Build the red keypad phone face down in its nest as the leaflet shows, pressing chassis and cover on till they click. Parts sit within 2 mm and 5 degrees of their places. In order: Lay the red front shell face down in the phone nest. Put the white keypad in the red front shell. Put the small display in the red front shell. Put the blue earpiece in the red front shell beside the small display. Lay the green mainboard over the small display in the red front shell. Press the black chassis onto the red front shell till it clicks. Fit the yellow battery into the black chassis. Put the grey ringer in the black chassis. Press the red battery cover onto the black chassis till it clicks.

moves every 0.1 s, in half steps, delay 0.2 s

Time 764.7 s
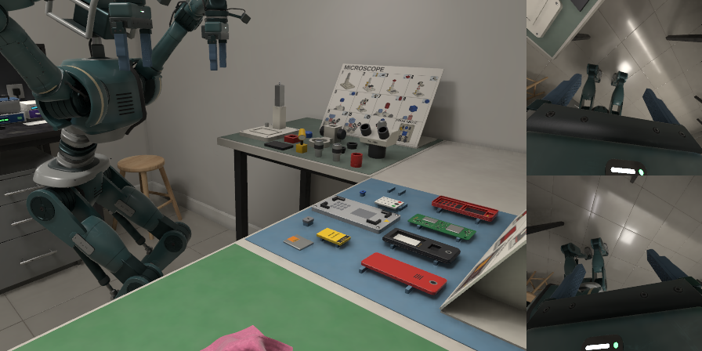C520 R428517480500600500488500401110e359486465 L464524562500600500487500401110e433483629

hold
B502499498
B508497494
B516494488
B525491482
B532488476
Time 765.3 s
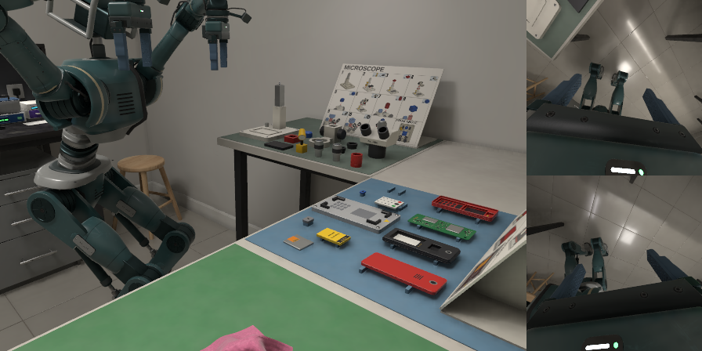C520 R429516478500600499487499401110e359486464 L466524560500600499486500401110e434483628

B540486471
B546483466
B551480461
B556478457
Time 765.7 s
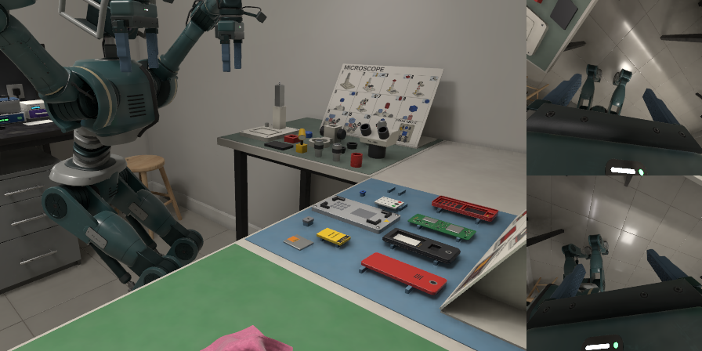C520 R435517466500600500479500402110e363486458 L478524545500600500479500402110e450483616

B560477454
B564475452
B566474451
B567473449
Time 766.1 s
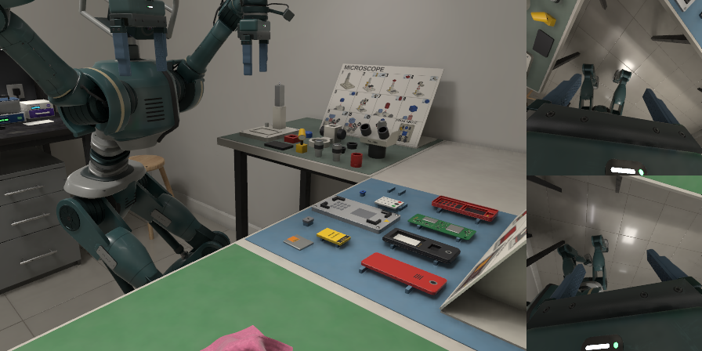C520 R443517445500600500467500406110e371486446 L495524517500600500466500406110e476483593

B566473449
B566474450
B564475451
B562476453
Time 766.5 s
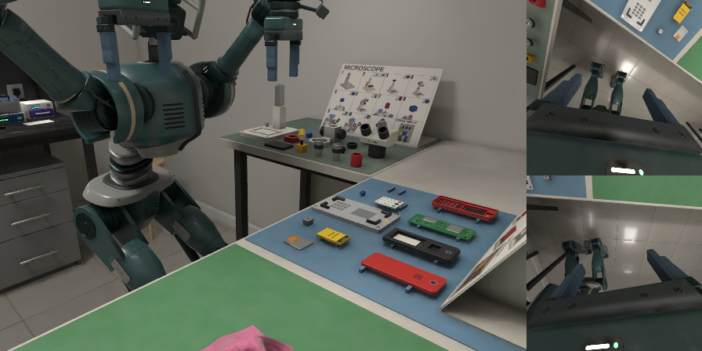C520 R448517419500600500453500412110e377486431 L511524482500600500452500412110e503483560

B558477456
B554479460
B548482463
B542484468
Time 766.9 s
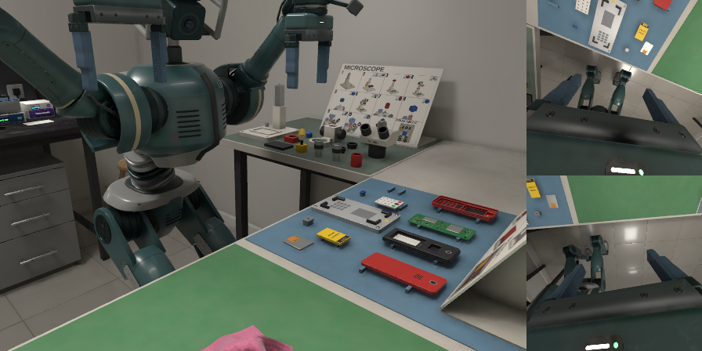C520 R450517395500600500442500419110e381486416 L521524449500600500441500419110e524483527

B535487473
B528490479
B520493485
B511496492
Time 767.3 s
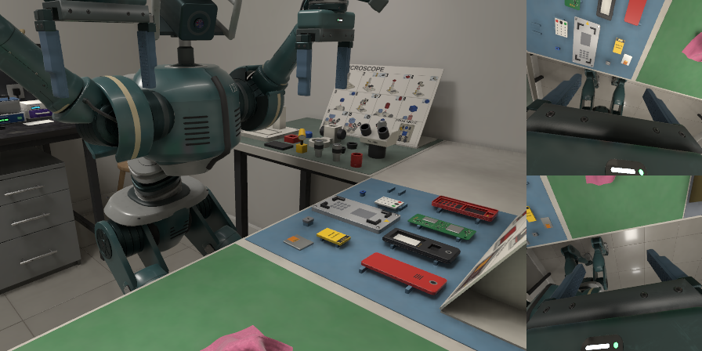C520 R449517378500600500435500424110e383486406 L525524426500600500434500425110e536483502

hold
hold
hold
hold
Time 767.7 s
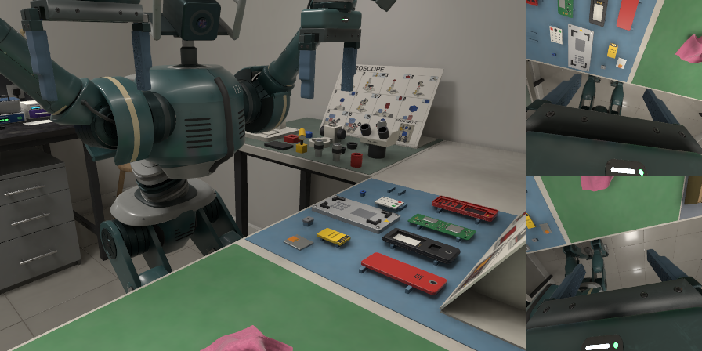C520 R449517375500600500433500426110e383486402 L526524421500600500432500426110e539483494

hold
hold
L517512507500500500460
L538528512500500500460
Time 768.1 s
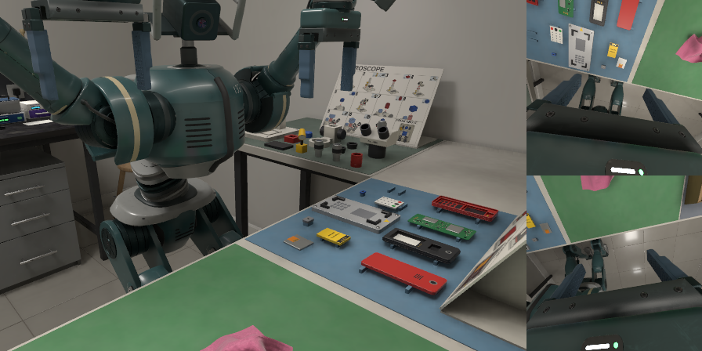C520 R449517375500600500433500426110e383486403 L525524421500600500432500426110e538483494

L565546522500500500460
L580556528500500500468
L589562529e552526538
L591564530e547528537
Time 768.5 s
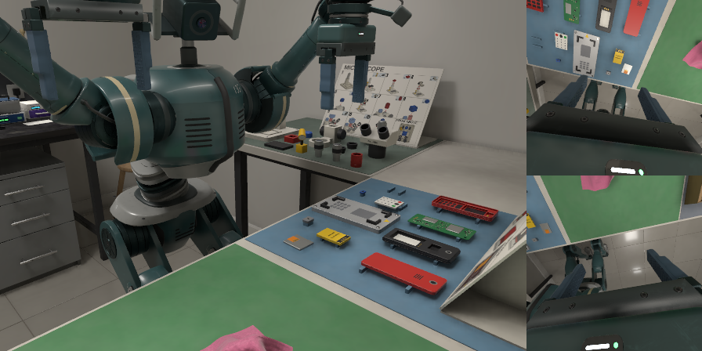C520 R449517375500600500433500426110e383486402 L535531425500600499432500426087e544485498

L592564532500502500500e546532536
L592564532e543534532
L591564530
L590562532501500498500
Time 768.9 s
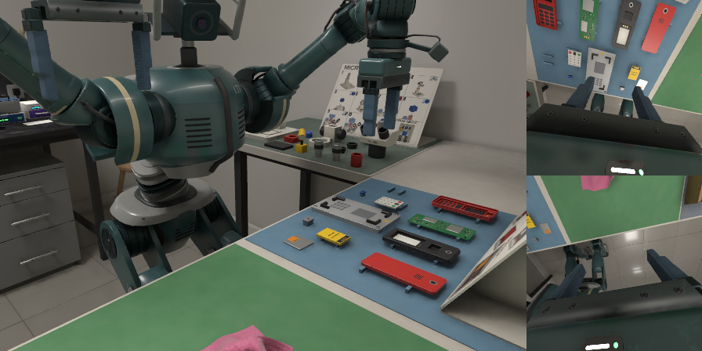C520 R449517375500600500433500426110e383486402 L554544431500600499432499427068e555491506

L590564532
L591564530
L591564530502502501500e525536517
L591562530e524540514
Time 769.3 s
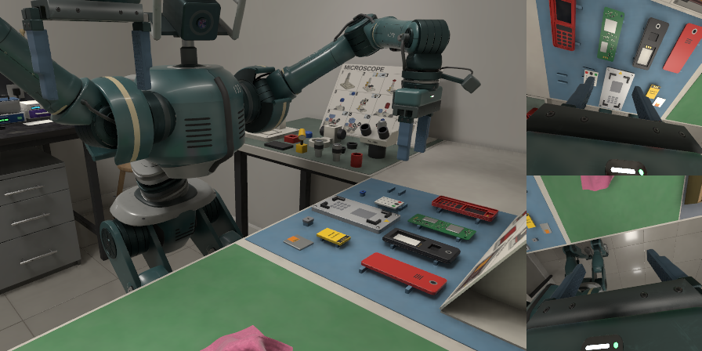C520 R449517375500600500433500426110e383486402 L573558438500600499432500427068e563500513

L591562530e529554515
L590564532
L590566532
L583564530
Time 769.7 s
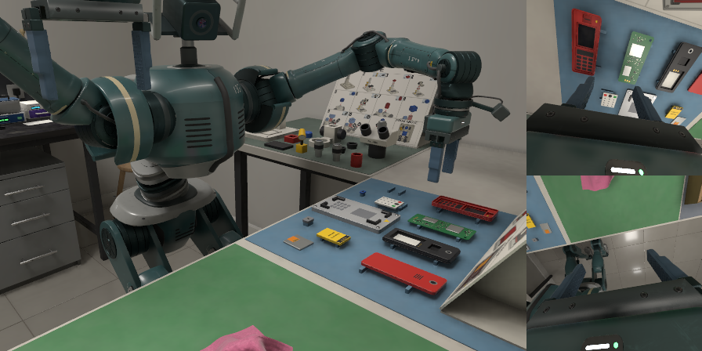C520 R449517375500600500433500426110e383486402 L593571445499600500431499428068e569510516

L566554523
L548538516
L524520507501502498500
L506506502
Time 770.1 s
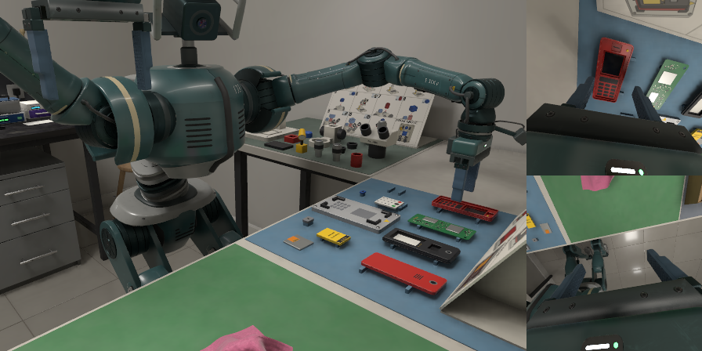C520 R449517375500600500433500426110e383486402 L609583451499600500431499428068e572519516

hold
hold
L498510499498500499500
L497520498497500498500
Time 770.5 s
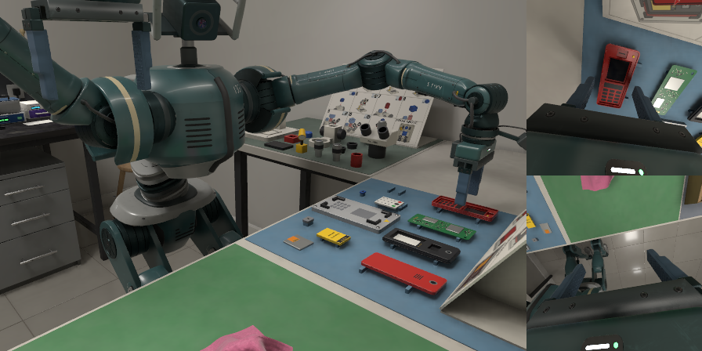C520 R449517375500600500433500426110e383486402 L610585451500600500430500428068e573521516

L498526499
L498524499
L500514500
hold
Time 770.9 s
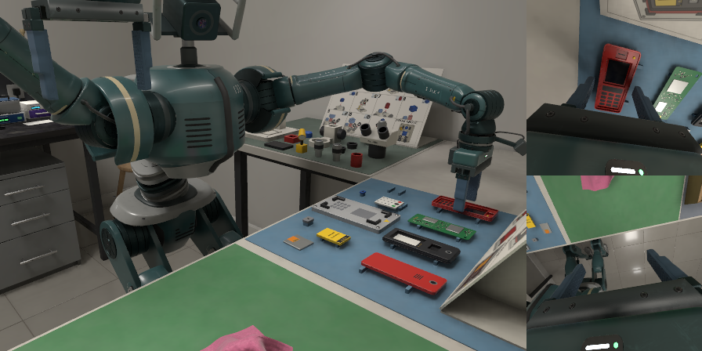C520 R449517375500600500433500426110e383486402 L610589451501600499430500428068e573522517

L500500500
L500500500500500500485
hold
hold
hold
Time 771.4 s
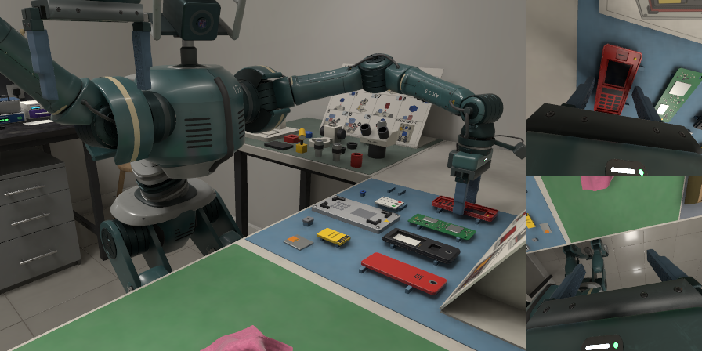C520 R449517375500600500433500426110e383486402 L610590451501600499430500428068e573523517

hold
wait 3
L497482501
L488464499
L455462498
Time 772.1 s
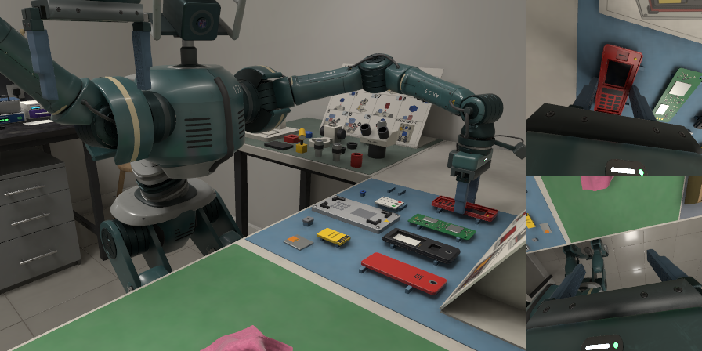C520 R449517375500600500433500426110e383486402 L610590451501600499430500428056e573523517

L419476498e494466527
L400488497
L393496497
L392500499
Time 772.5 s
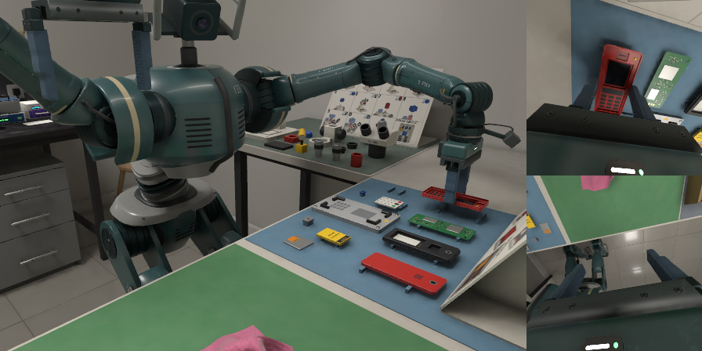C520 R449517375500600500433500426110e383486402 L601584451501600499430500428056e572518521

L393500497
L393500497e492478497
L393500497e490476490
L393504497e490480483
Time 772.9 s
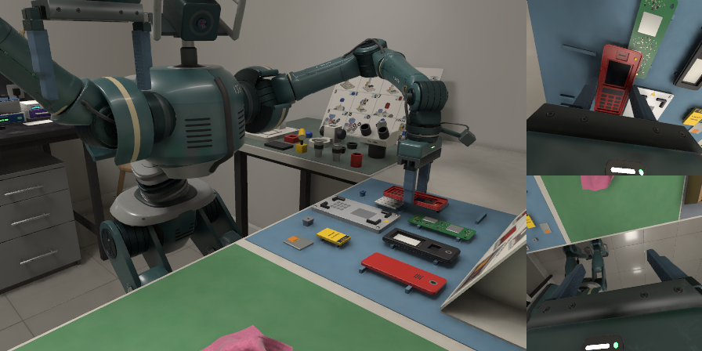C520 R449517375500600500433500426110e383486402 L578584450501600499430500428056e571513524

L400512497e491486477
L422518497e493488476
L448520498e496496481
L474512499
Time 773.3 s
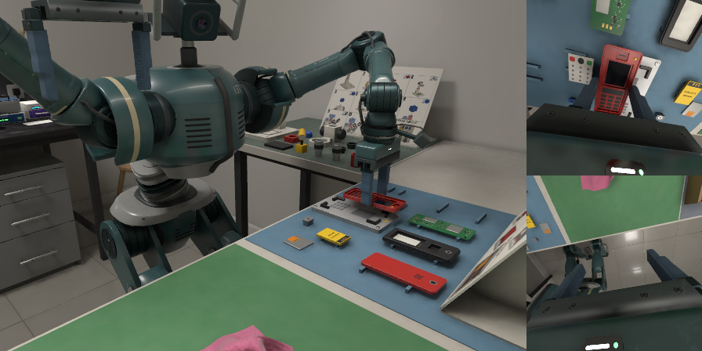C520 R449517375500600500433500426110e383486402 L556585450501600500430500428056e569509521

hold
L500500500
hold
hold
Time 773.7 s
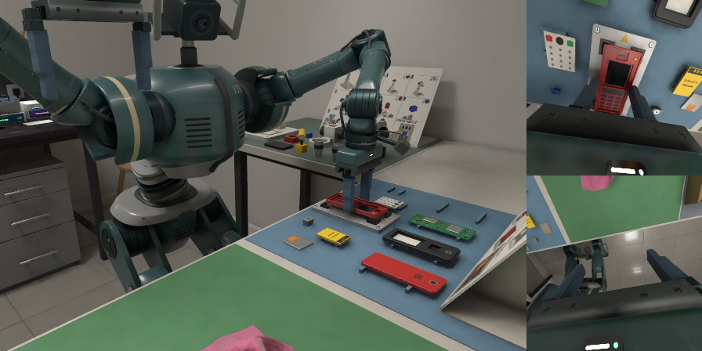C520 R449517375500600500433500426110e383486402 L549587449500600500430500428056e568508518

L499504502
L498510503
L499512502
L500512500
L500508500
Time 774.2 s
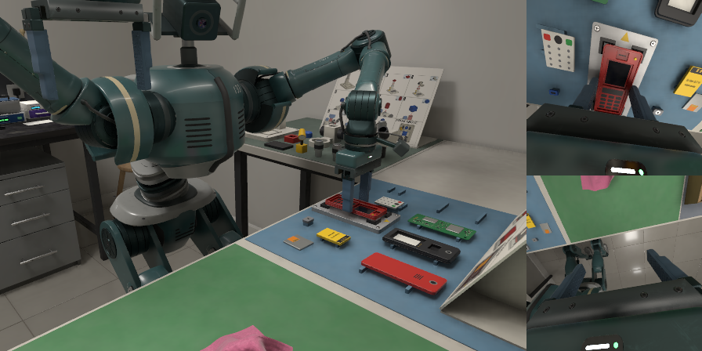C520 R449517375500600500433500426110e383486402 L548589450500600500430500428056e569509518

L500506500500500500505
hold
L500506500
hold
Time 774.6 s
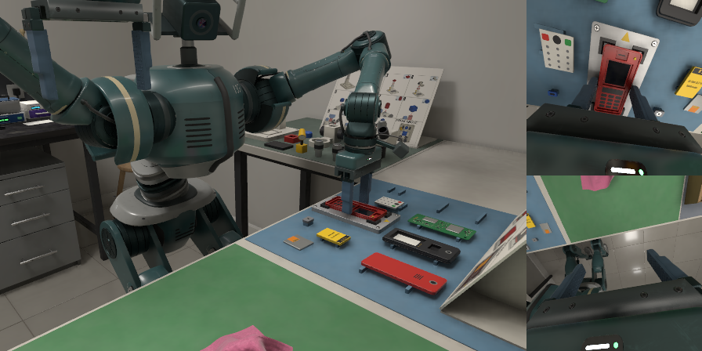C520 R449517375500600500433500426110e383486402 L548590450500600500430500428061e569509518

hold
hold
L502482501
L508464503
L535460516
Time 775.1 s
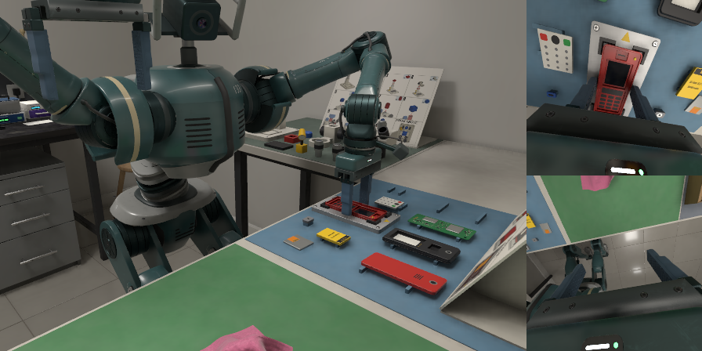C520 R449517375500600500433500426110e383486402 L548590450500600500430500428061e569510518

L565472532499500502495
L586490541e509514562
L587506543
L568514532
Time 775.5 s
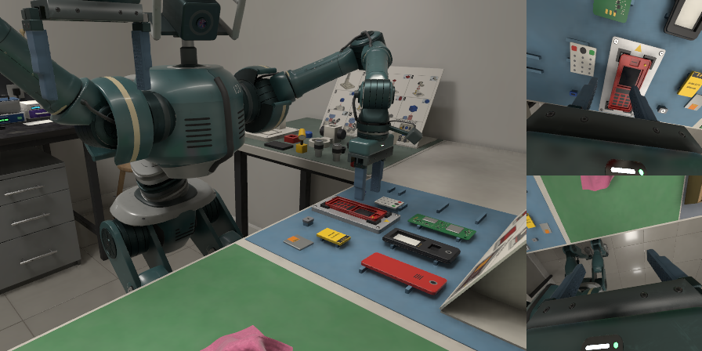C520 R449517375500600500433500426110e383486402 L558583454500600499430499428056e569509525

L545516523
L524512511
hold
hold
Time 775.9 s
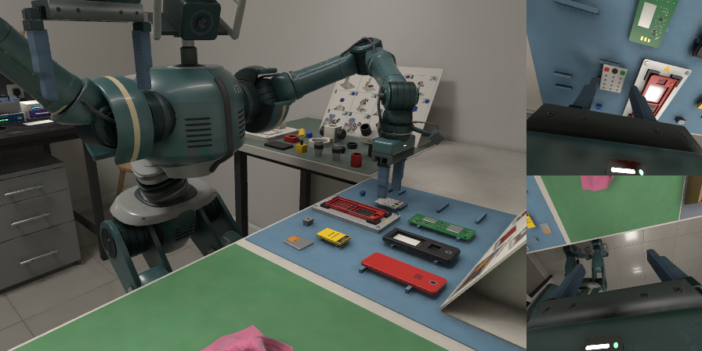C520 R449517375500600500433500426110e383486402 L570585461500600499430499428056e571513535

hold
L498508499
L498520499
L498526499
L499522497
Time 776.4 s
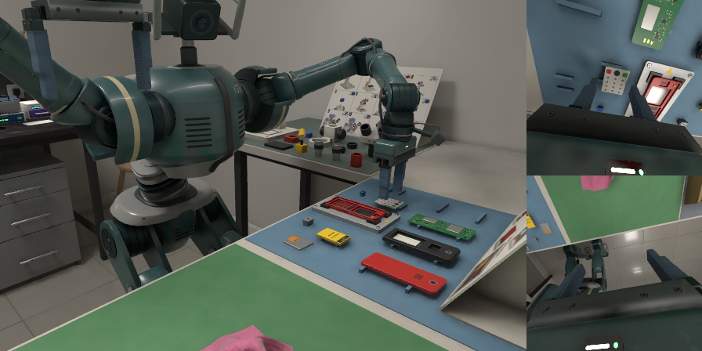C520 R449517375500600500433500426110e383486402 L571586461500600499430499428056e571514535

L500514500
hold
L500500500
L500500500500500500485
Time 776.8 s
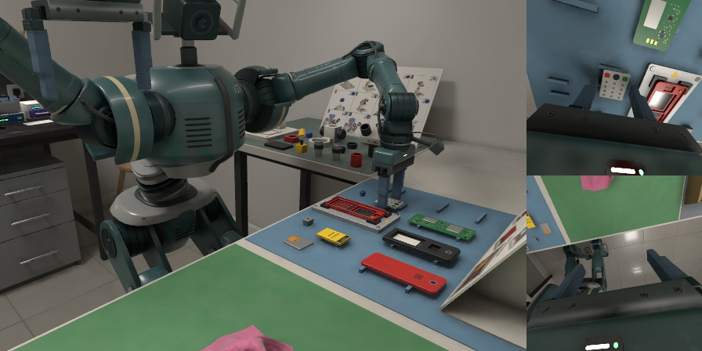C520 R449517375500600500433500426110e383486402 L571591460500600499430499428056e572516534

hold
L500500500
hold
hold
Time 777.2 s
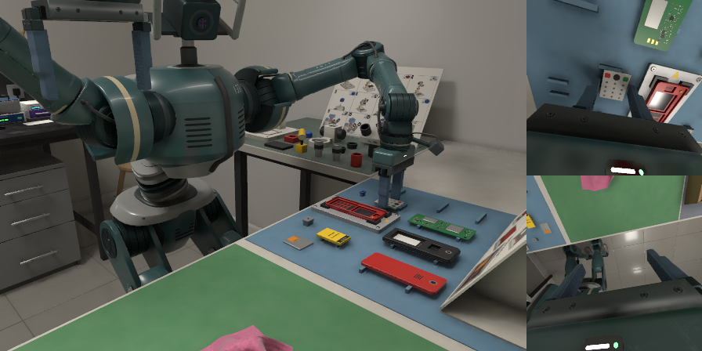C520 R449517375500600500433500426110e383486402 L571591461500600499430499428045e572516534

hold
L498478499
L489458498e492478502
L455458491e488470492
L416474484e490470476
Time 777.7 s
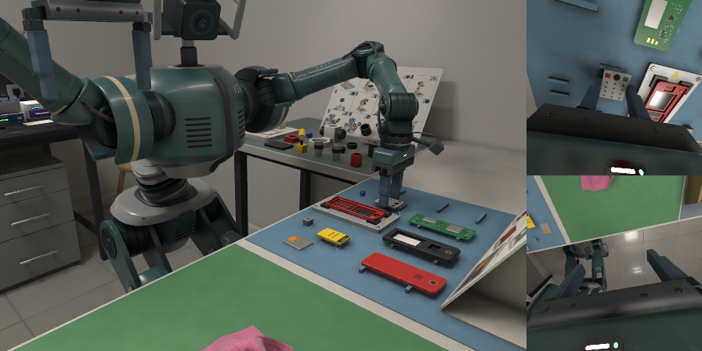C520 R449517375500600500433500426110e383486402 L571590460500600499430499428043e571515534

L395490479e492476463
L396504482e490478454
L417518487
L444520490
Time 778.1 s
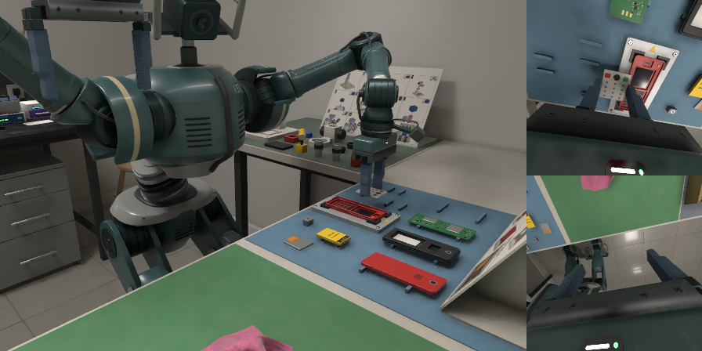C520 R449517375500600500433500426110e383486402 L556583457500600499430499428044e569509530

L472514495
hold
hold
hold
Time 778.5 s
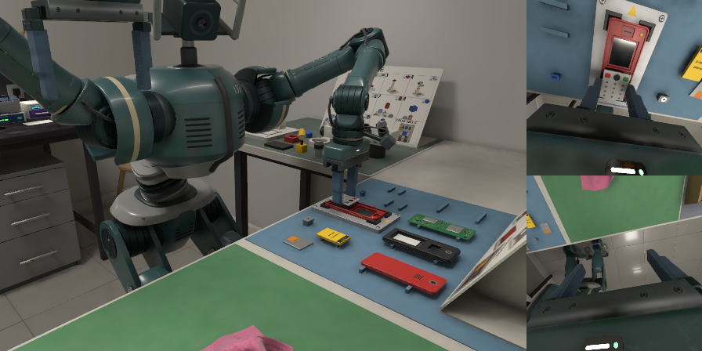C520 R449517375500600500433500426110e383486402 L543587455500600499430499428043e568507522

hold
L500506500500498500500
L500512500
hold
L500502500500500500506
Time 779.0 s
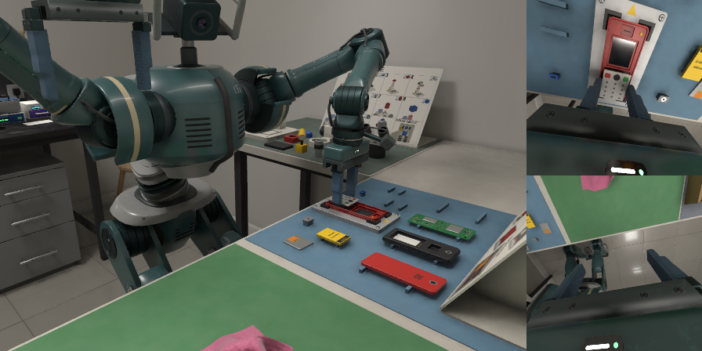C520 R449517375500600500433500426110e383486402 L543587455500600499431499428043e568508522

L500500500
hold
hold
hold
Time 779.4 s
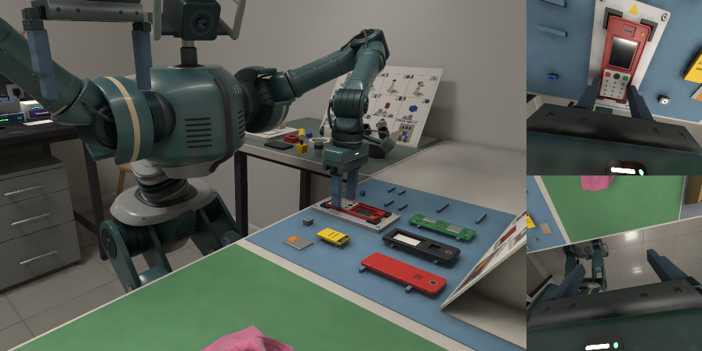C520 R449517375500600500433500426110e383486402 L543588455500600499431499428049e569508522

hold
L498482496
L492468490500500500503
L473468465500502500500
L452480438500504500500e478480427
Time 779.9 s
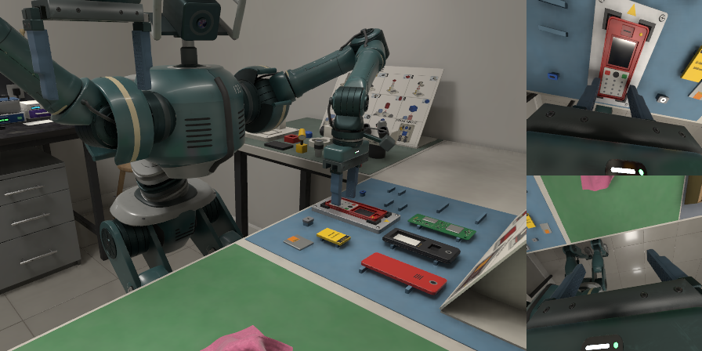C520 R449517375500600500433500426110e383486402 L543586455499600499431499428049e568508522

L439492422500504500500e469482406
L434498419500504500500e466490404
L436500420500506500500e462498406
L437502418e459504411
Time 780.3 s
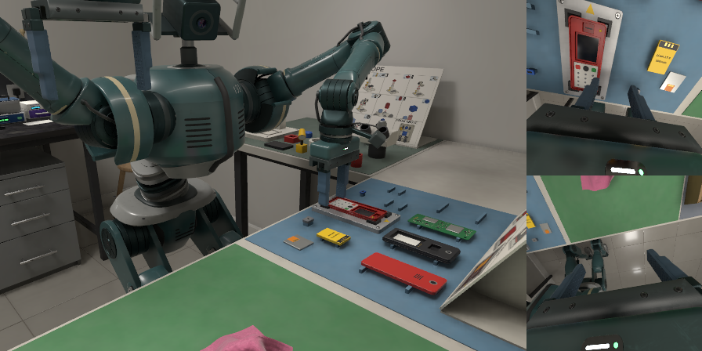C520 R449517375500600500433500426110e383486402 L533582442500600500429500429052e564504509

L438508421497504501500e455510416
L441516426497504501500e456516422
L456520443e466518440
L472522464e477516460
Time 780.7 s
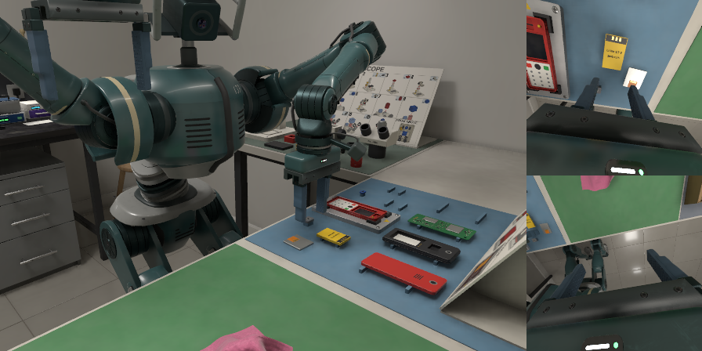C520 R449517375500600500433500426110e383486402 L520584425500600499427499432052e556505489

L487516484
L496506495
hold
hold
